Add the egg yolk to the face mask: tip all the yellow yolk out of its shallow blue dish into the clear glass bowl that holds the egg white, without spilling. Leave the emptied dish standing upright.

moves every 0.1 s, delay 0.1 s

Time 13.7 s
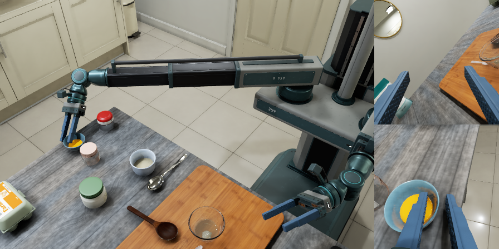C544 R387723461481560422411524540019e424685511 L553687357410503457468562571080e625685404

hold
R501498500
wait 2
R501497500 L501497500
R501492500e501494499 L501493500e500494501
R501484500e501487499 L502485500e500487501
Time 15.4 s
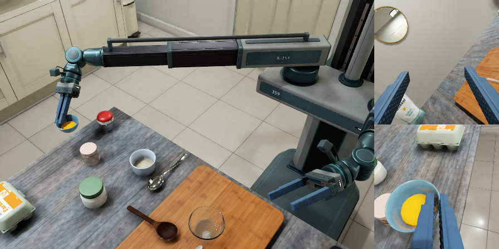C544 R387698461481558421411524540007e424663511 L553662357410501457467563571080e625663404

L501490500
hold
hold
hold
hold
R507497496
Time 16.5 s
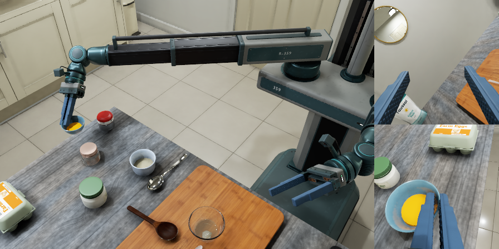C544 R399695452484559421410524536007e433657503 L553659357410503457468563571080e625657404

R545497463500495500500
R545498463500495500500
R545498463500495500500
R546497464500495500500
R546497464500495500500
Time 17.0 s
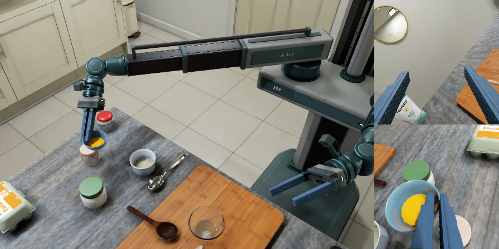C544 R419695434490560420407523529007e448657490 L553659357410503457468562571080e625657404

R546497463500496500500
R545498463500496500500
R545498464500495500500
R545498464500495500500
R546497464500495500500
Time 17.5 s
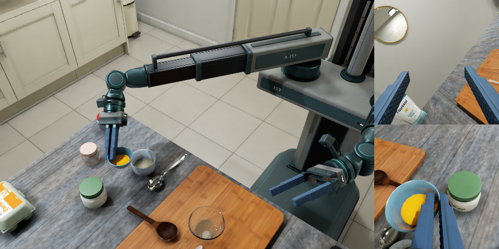C544 R442695415496560420405523522007e467657474 L553659357410503457468562571080e625657404

R545498464500495503500
R544499464501495506500
R544499464501495508500
R544498464501495510500
R544498464501495513500
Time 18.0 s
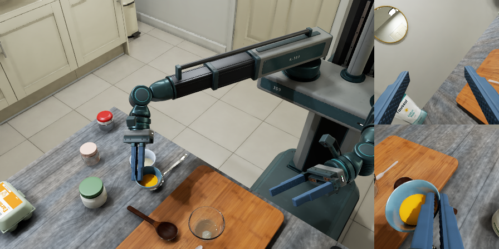C544 R465695395498560420402514514007e486657458 L553659357410503457468562571080e625657404

R544498464501494514500
R544498464501494515500
R542498465501494516500
R538497470501494515500
R531497476500494512500
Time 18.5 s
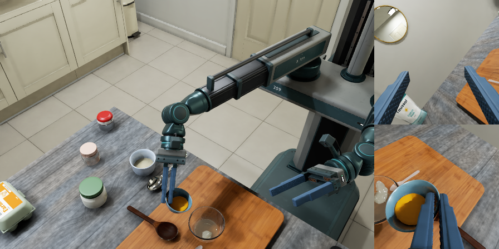C544 R487695376490561421401487503007e511657442 L553659357410503457468562571080e625657404

R522497483500495509500
R515497489500497506500
R508498495500499503500
hold
hold
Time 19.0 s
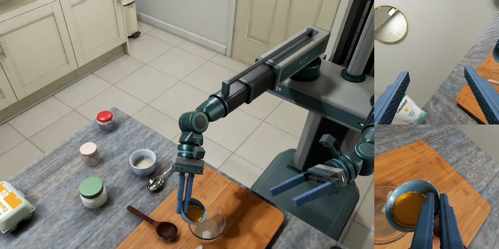C544 R496695369487560421403475497007e522657436 L553659357410503457468562571080e625657404

hold
R501498501
hold
hold
hold
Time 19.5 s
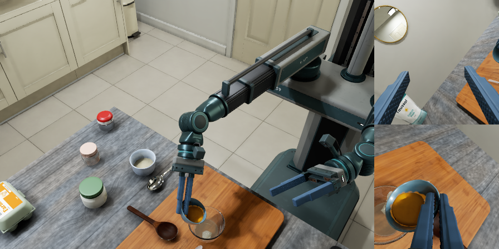C544 R496695369487560421403475497007e522657436 L553659357410503457468562571080e625657404

hold
hold
hold
hold
R502498500500497504500
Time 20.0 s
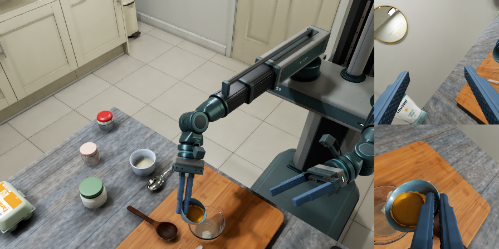C544 R496695369487560421403475497007e522657436 L553659357410503457468562571080e625657404

R503497498501494509500
R504497497501492513500
R504497496501491514500
R505497496501490515500
R506497497502489516500
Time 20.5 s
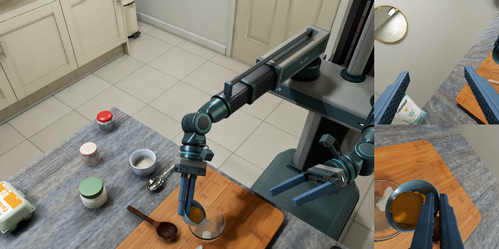C544 R497694368485559421412455483007e524657434 L553659357410503457468562571080e625657404

R507497497502489516500
R507497497502490515500
R508498497502491514500
R508498498502491514500
R508498499502491514500
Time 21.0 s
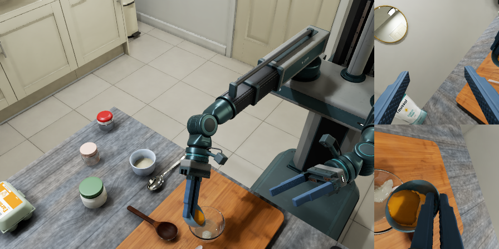C544 R500694366484558420430437468007e527657433 L553659357410503457468562571080e625657404

R509499499503491515500
R510499499503491515500
R509498499503491514500
R509498500503492514500
R509499500503492515500
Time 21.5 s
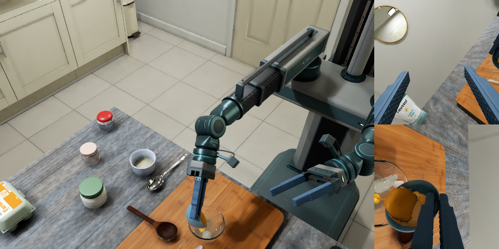C544 R504694365482558421454424454007e532657433 L553659357410503457468562571080e625657404

R510499500504492515500
R509498500503492515500
R509498501503493515500
R509497501503494515500
R509497501504494515500
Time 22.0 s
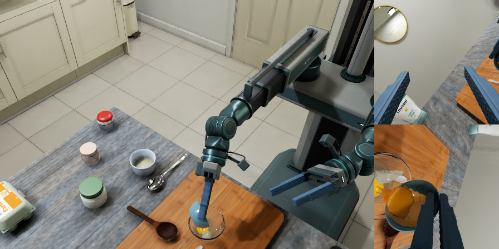C544 R509694365477558422483419444007e538657433 L553659357410503457468562571080e625657404

R508497501504495515500
R507496501503495514500
R508496502503496513500
R507496502503497512500
R506495502502497512500
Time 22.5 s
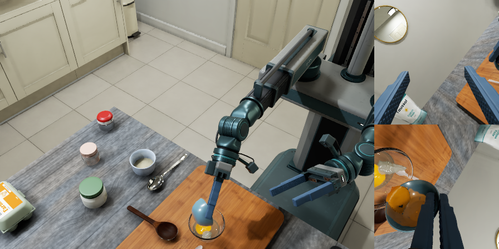C544 R513693365469556423509421439007e546657433 L553659357410503457468562571080e625657404

R505495502502497511500
R505495502502498511500
R505494501502498510500
R505494501501498509500
R503495502501499508500
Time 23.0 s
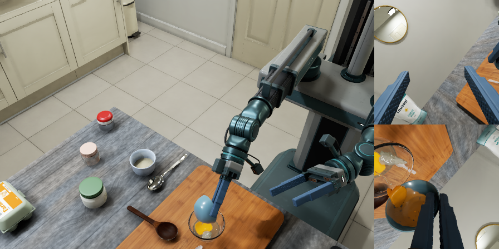C544 R515691365462553424526428436007e552657433 L553659357410503457468562571080e625657404

R503496502501499506500
R502496502501499505500
R502497501
R502498501500500502500
R501498501
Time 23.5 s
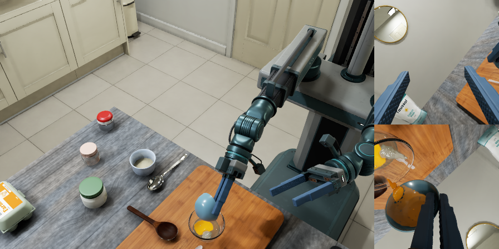C544 R516689366459551425533431435007e555657434 L553659357410503457468562571080e625657404

hold
hold
hold
hold
hold
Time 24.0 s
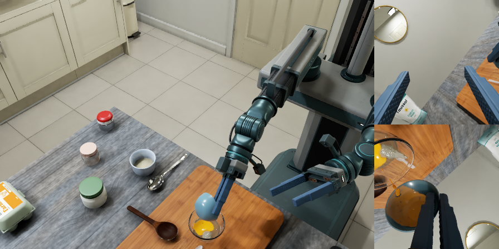C544 R516689366458551425533432435007e556657434 L553659357410503457468562571080e625657404

hold
hold
hold
hold
hold
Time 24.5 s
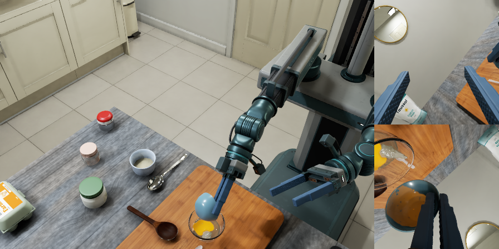C544 R516689366458551425533432435007e556657434 L553659357410503457468562571080e625657404

hold
hold
hold
R500499501
hold
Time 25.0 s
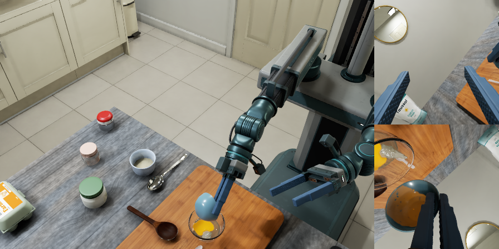C544 R516689366458551425533432435007e556657434 L553659357410503457468562571080e625657404

hold
hold
hold
hold
hold
